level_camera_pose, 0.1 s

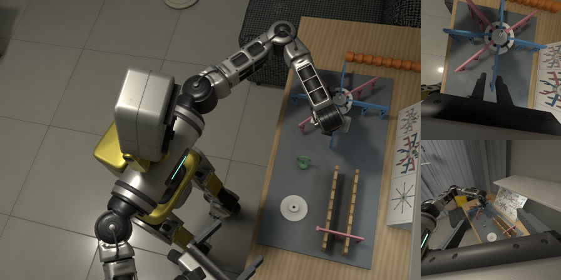R -90 930 179, 67 29 68, 73 -10 -67, 110. L 188 1275 620, 14 91 39, 94 0 -34, 22. Base. Camera 1443, -14 90 41, 99 16 0
R477733295567529568573490433110 L547819405514591539594500466022 B500500500

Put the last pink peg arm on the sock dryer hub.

L547819391523591534583500444022
